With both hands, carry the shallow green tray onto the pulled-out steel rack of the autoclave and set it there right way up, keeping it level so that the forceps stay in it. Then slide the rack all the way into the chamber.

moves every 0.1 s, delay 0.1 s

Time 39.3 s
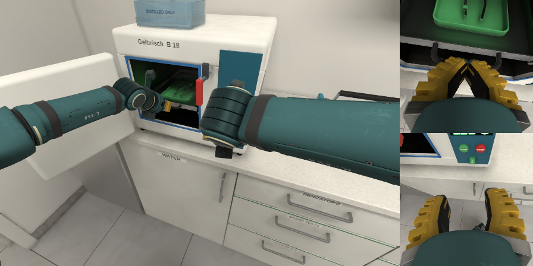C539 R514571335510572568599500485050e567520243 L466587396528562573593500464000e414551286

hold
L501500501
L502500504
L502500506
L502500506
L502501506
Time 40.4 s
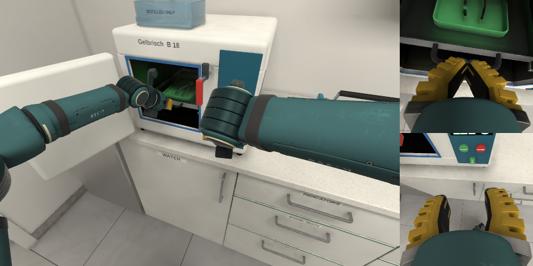C539 R514572335510573568599500485050e567520243 L467587399528562573593500464000e415553288

hold
hold
hold
L498501494
L495500485
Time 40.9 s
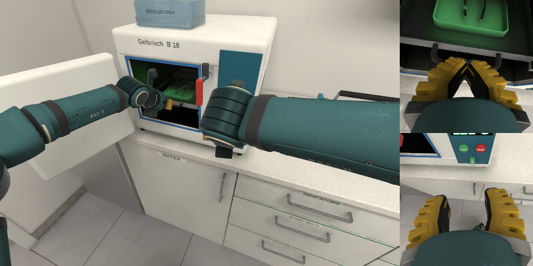C539 R514572335510573568599500485050e567520243 L467587398528562573593500464000e415552287

L489497472500499500508
L485495461499498500521
L482492454497498500500
L483490454496498501540
L483488454495497501500
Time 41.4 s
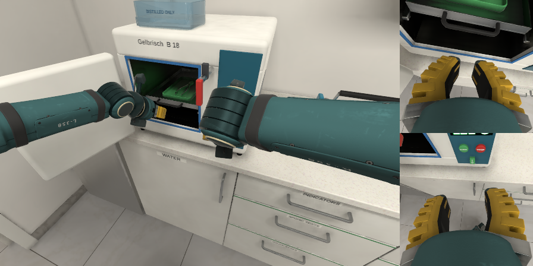C539 R514572335510573568599500485050e567520243 L459584379525564573594500467041e408540269

L484486456495496502514
L486486462495497502500
L489488471495497501504
L492492481496498501500
L496495489
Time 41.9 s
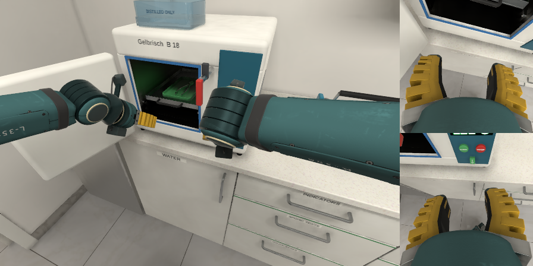C539 R514571335510573568599500485050e567520243 L453578361520570569596500473061e406531252

L499498495499500500500
hold
hold
L500499500
hold
hold
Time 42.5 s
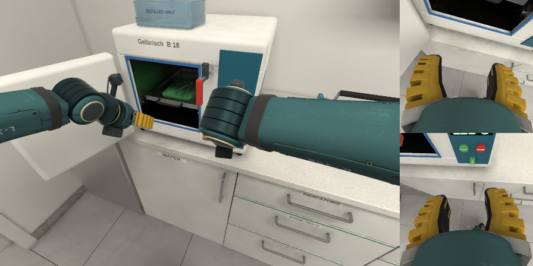C539 R514571335510573568599500485050e567520243 L452577359520570568596500473061e406531251

hold
hold
hold
hold
hold
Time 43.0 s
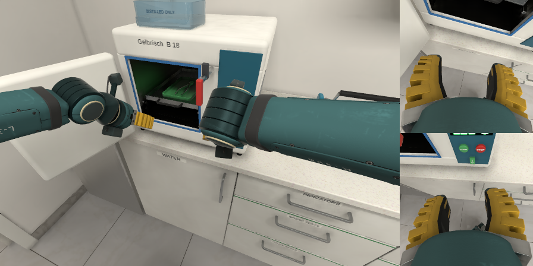C539 R514571335510572568599500485050e567520243 L452577359520570568596500473061e406531251

hold
hold
hold
hold
hold
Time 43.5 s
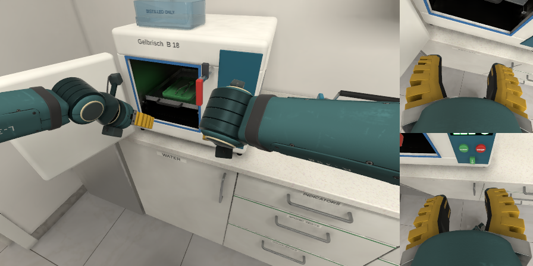C539 R514571335510573568599500485050e567520243 L452577359520570568596500473061e406531251

done
